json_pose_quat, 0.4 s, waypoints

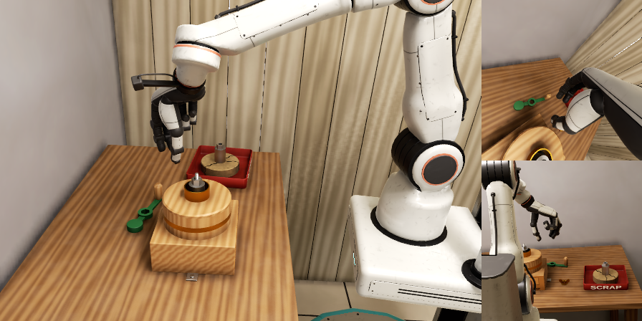R 629 13 207, -1 1 -100, 58 -81 -1, 47, tips 22 33 176, 34 101 178, 9 102 178, -14 57 93, -31 55 84. Base. Camera 348 844 641, 12 -87 -47, -99 -16 4
{"arm": {"position": [0.629, 0.013, 0.207], "rotation": [0.006, -0.952, -0.307, 0.005], "gripper": 0.047, "thumb": [0.022, 0.033, 0.176], "index": [0.034, 0.101, 0.178], "middle": [0.009, 0.102, 0.178], "ring": [-0.014, 0.057, 0.093], "little": [-0.031, 0.055, 0.084]}, "base": [0.000, 0.000, 0.000]}

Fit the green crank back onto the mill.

{"arm": {"position": [0.676, -0.034, 0.132], "rotation": [0.001, -0.949, -0.314, -0.002], "gripper": 0.039, "thumb": [0.021, 0.038, 0.176], "index": [0.033, 0.097, 0.178], "middle": [0.009, 0.097, 0.177], "little": [-0.030, 0.055, 0.084]}}
